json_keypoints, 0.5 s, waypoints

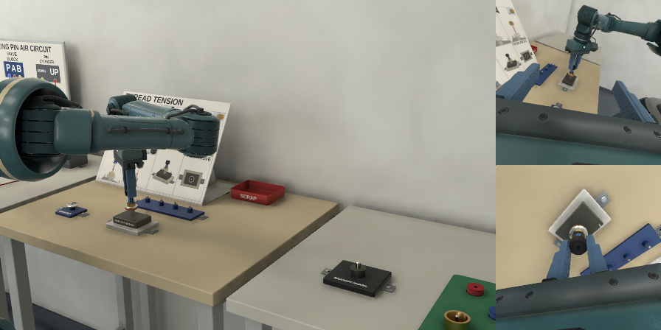R 435 -165 98, -1 -1 -100, 72 69 -1, 24. L 456 165 242, -3 -100 -7, -100 2 6, 110. Base. Camera -758 -913 574, 90 33 -29, 34 -94 -1
{"right": {"points": [435.9, -164.0, 217.7, 419.5, -180.8, 98.0, 451.1, -150.2, 97.4]}, "left": {"points": [459.2, 284.6, 250.7, 390.9, 166.6, 246.1, 520.7, 163.4, 238.4]}, "base": [0.0, 0.0, 0.000]}

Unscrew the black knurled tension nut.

{"right": {"points": [437.1, -164.4, 217.8, 438.4, -175.2, 97.8, 432.4, -155.8, 97.8]}, "left": {"points": [459.2, 284.9, 250.7, 390.9, 166.8, 246.1, 520.7, 163.7, 238.5]}, "base": [-0.2, 0.1, 0.000]}
